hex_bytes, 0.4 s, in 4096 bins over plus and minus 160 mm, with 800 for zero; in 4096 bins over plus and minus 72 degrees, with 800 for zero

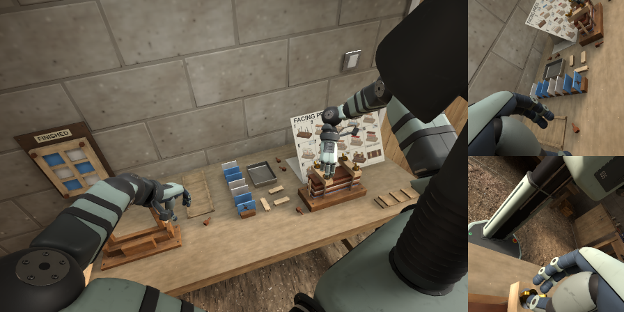R 275 602 635, 0 100 0, -33 0 -95, 12, tips 12 27 104, 20 51 106, 5 51 105, -8 34 55. L -213 506 432, 0 100 0, -44 0 -90, 41, tips 13 -12 105, 20 -66 105, 5 -66 105, -8 -34 55. Base. Camera 779, -7 61 79, 99 12 0

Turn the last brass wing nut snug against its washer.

80481E8408047F4CCFDC08008008008008008008008008008008008008028017FF8008008007C8800800800800800800800800800800800800800800800
